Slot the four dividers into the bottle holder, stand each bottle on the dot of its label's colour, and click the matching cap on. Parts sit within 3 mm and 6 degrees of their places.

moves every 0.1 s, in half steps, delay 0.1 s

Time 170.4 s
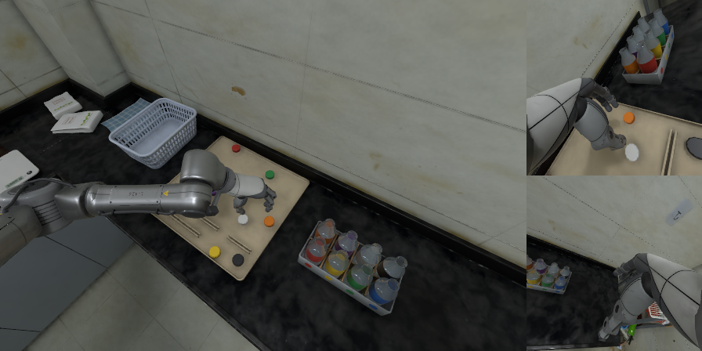C553 R568564228500600500582500558104t509490633i525612635m507613635r489613631e566541132 L484653332500600500404500473057t513486634i526413636m507412635r489457571e373603307

L463536510
L480526504
L491514499
hold
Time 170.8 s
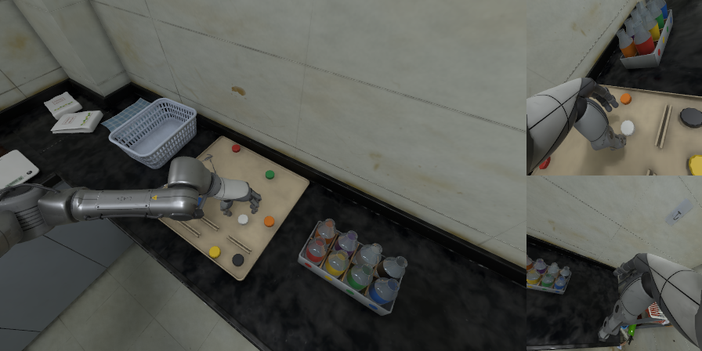C553 R569564228500600500582500558104t509490633i525612635m507613635r489613631e566541132 L478660334500600500404500473057t513486634i526413636m507412635r489457571e369604305

hold
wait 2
L501496497
L503496497
hold
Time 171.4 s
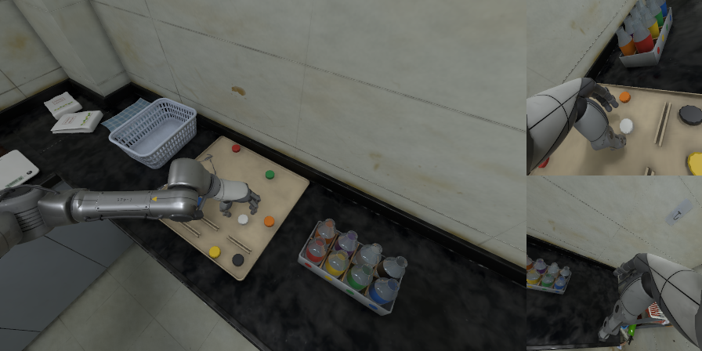C553 R569564228500600500582500558104t509490633i525612635m507613635r489613631e566541132 L478660334500600500404500473057t513486634i526413636m507412635r489457571e369604305

hold
hold
L499510498t501497500i500503500m500504500
L499526498t501495500i500505500m500505500
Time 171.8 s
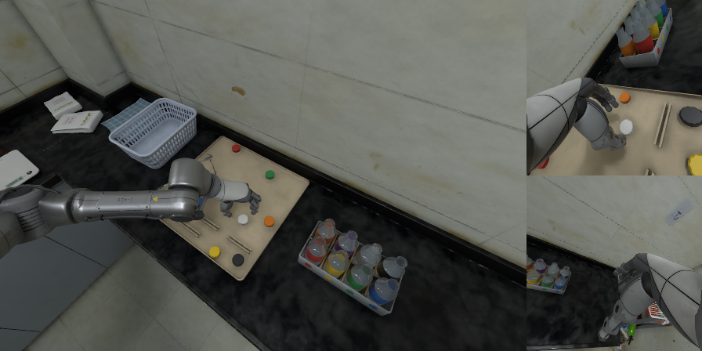C553 R569564228500600500582500558104t509490633i525612635m507613635r489613631e566541132 L479661334500600500404500473056t513485634i526413636m507413635r489457571e369604304

L501542497i500506500m500505500
L501550497t501496500i500506500m500505500
L499542498t501496500i500507500m500505500
L499528498t501496500i500507500m500505500
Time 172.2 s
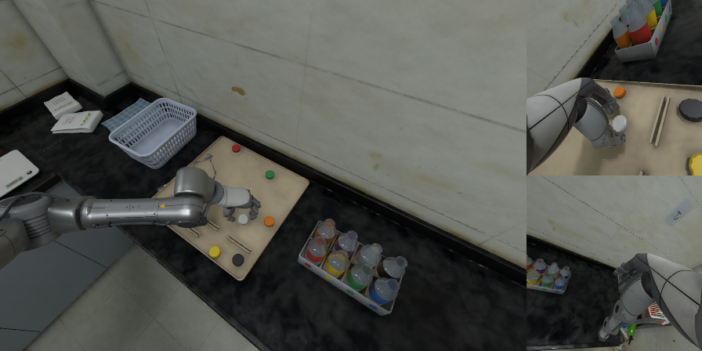C553 R569564228500600500582500558104t509490633i525612635m507613635r489613631e566541132 L479670334500600499404499473042t514480634i526422636m507420635r489457571e371609302

L499512496t501496500i500507499m500505500
Lt501496500i500507499m500505500
Lt501496500i500506500m500505500
Lt501496500i500504500m500505500
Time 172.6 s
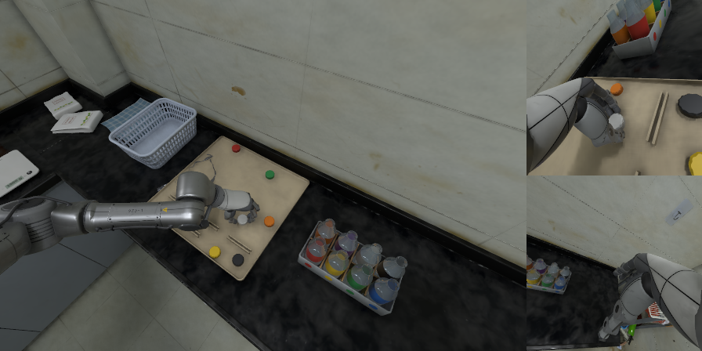C553 R568564228500600500582500558104t509490633i525612635m507613635r489613631e566541132 L479672334500600500404500473030t514475634i526430635m507427635r489457571e371610301

Lt500500499i500505500m500505500
Lt501493499i499503499m500503499
Lt502481496i499507498m500506497r500500498
Lt503471492i498510496m499510495r500500497
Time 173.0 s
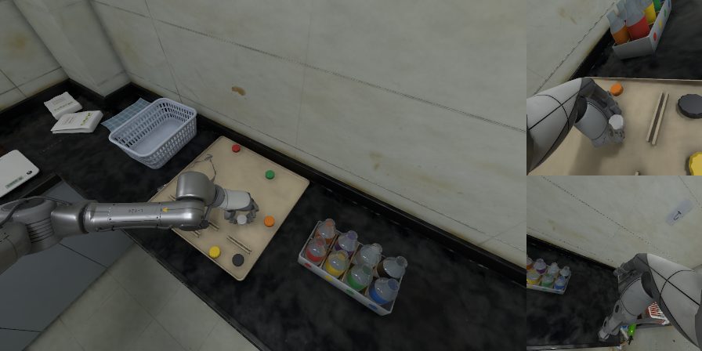C553 R569564228500600500582500558104t509490633i525612635m507613635r489613631e566541132 L479672334500600500404500473027t515474634i525432635m507428635r489457570e371610301

Lt503471491i498513496m499513495r500500497
Lt503471491i498515495m499515495r500500497
L499496498t503472491m500515494r500500497
L499484498t502472491r500500497
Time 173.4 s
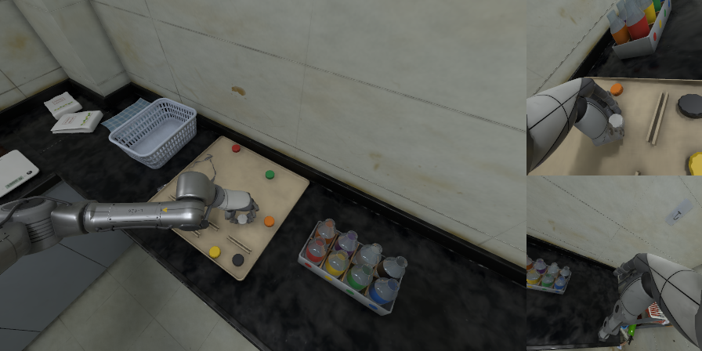C553 R569564228500600500582500558104t509490633i525612635m507613635r489613631e566541132 L479672334500600500404500473025t515473634i526433635m506429635r489456566e371610301

L503468497t502471490r500499497
L510448494t502471490r500499497
L522432489t502471490r500499497
L544424480t502471491
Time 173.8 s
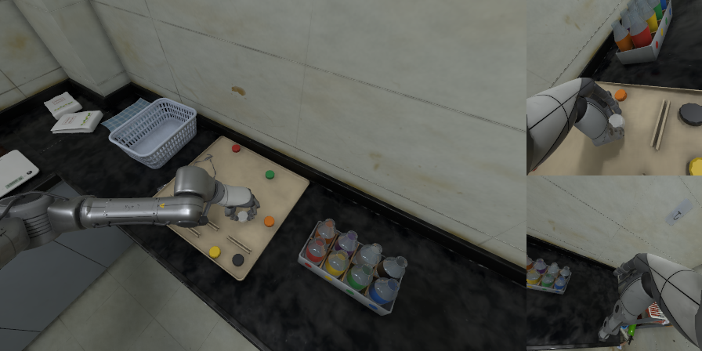C553 R568564228500600500582500558104t509490633i525612635m507613635r489613631e566541132 L481662333500600500404500473025t515472634i526433635m507429635r489455562e372607304

L562424471500502500500t502471491r500499498
L575432466t502471490
L582440463499502498500t502471490r500498499
L588448461499504498500t502471490
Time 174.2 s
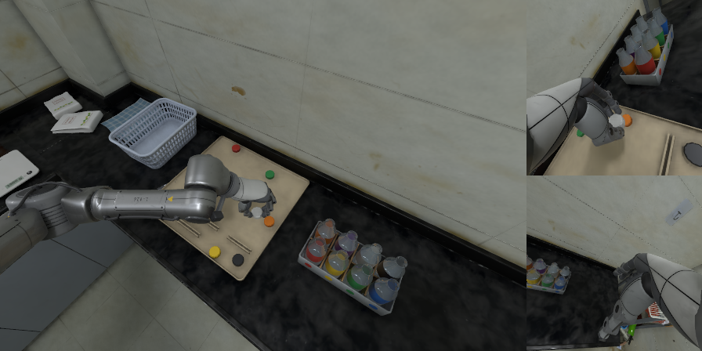C553 R569564228500600500582500558104t509490633i525612635m507613635r489613631e566541132 L499647325501600500403500474025t515473634i526433635m507429635r489454560e385606308

L590452460t502471490
L592456460499504498500t502471490
L593462457t502471491
L593466457499504498500t502471491
